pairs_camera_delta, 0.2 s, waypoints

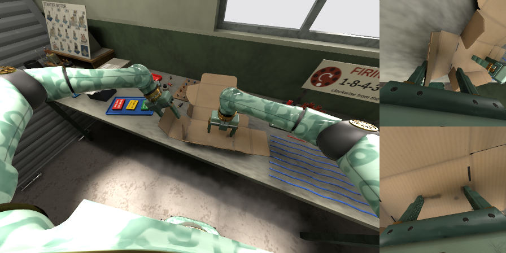R 146 28 611, 1 59 81, 97 18 -14, 96. L -86 -44 589, 43 63 65, 88 -12 -46, 66. Base. Camera 510, 0 -62 -78

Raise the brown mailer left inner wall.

R: position x=+0 y=+8 z=+8 rotation rx=-0.4 ry=+0.1 rz=-0.4 grip=+1 | L: position x=+17 y=-16 z=-25 rotation rx=-0.5 ry=+0.4 rz=-0.3 grip=-6 | base forward=+0 left=+0 turn_left=+0.0
